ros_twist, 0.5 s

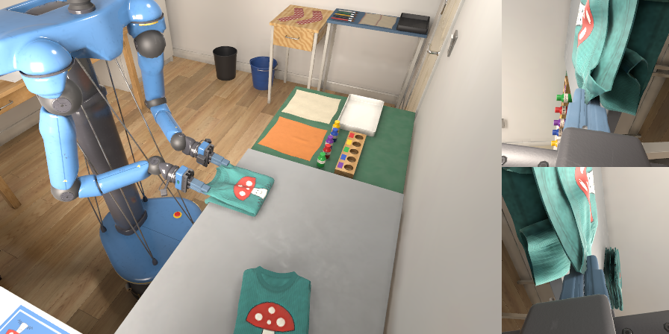R 438 -55 41, 98 1 -21, 21 0 98, 5. L 440 108 40, 98 0 -21, -21 0 -98, 4. Base. Camera 934 -771 958, -29 67 -68, 92 40 1

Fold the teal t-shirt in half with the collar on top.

right_twist: {linear: {x: -0.002, y: 0.000, z: -0.014}, angular: {x: 0.00, y: -0.09, z: -0.01}}
right_gripper: {position: 0.000}
left_twist: {linear: {x: -0.003, y: -0.002, z: -0.014}, angular: {x: 0.00, y: -0.08, z: 0.00}}
left_gripper: {position: 0.000}
cmd_vel: {linear: {x: 0.000, y: 0.000}, angular: {z: 0.000}}
